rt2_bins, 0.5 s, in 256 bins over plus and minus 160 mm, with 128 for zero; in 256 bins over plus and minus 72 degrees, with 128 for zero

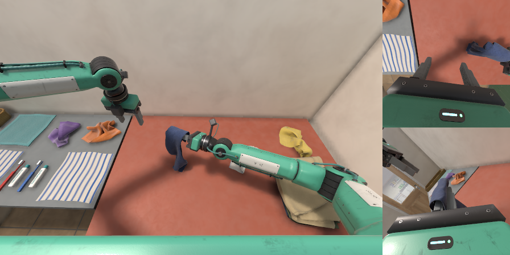R 563 64 1051, 41 91 -4, 74 -36 -56, 4. L 552 232 1145, 10 -2 -99, -19 -98 0, 69. Base. Head 0 48. Camera 135 1 1571, 67 0 -75, 0 -100 0

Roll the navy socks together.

0 127 129 129 119 110 129 255 128 128 128 128 128 128 96 128 128 128 128 128
